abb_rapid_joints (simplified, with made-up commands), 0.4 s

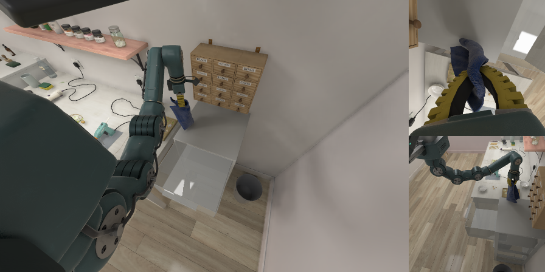R joints -113 43 33 40 0 -116 80, -153 525 1082, 0 0 -100, 54 -84 0, 6. Torso joints 377. Base. Head 113 54. Camera 171 67 1565, -23 53 -81, 92 40 0
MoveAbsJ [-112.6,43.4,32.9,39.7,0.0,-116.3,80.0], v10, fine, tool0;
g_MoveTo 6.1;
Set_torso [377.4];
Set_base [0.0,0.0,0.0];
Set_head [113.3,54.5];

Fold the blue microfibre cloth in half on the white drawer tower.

MoveAbsJ [-115.6,47.3,37.2,31.7,-0.2,-116.3,65.5], v150, fine, tool0;
g_MoveTo 7.3;
Set_head [113.2,54.4];
